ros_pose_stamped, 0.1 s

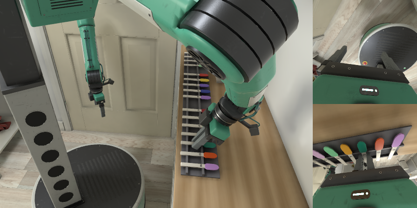R 282 -451 861, -38 27 -89, -57 -82 -1, 11. L 175 252 526, 0 0 -100, -2 -100 0, 110. Camera -77 -839 1412, 39 68 -62, 88 -48 1
right_pose: {position: {x: 0.2816, y: -0.4514, z: 0.8613}, orientation: {x: -0.926, y: 0.291, z: 0.227, w: 0.076}}
right_gripper: {position: 0.0112}
left_pose: {position: {x: 0.1749, y: 0.2521, z: 0.5262}, orientation: {x: -1.000, y: 0.008, z: -0.001, w: 0.000}}
left_gripper: {position: 0.1100}

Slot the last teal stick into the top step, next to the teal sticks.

right_pose: {position: {x: 0.2822, y: -0.4502, z: 0.8623}, orientation: {x: -0.927, y: 0.291, z: 0.226, w: 0.076}}
right_gripper: {position: 0.0079}
left_pose: {position: {x: 0.1749, y: 0.2523, z: 0.5261}, orientation: {x: -1.000, y: 0.007, z: -0.001, w: 0.000}}
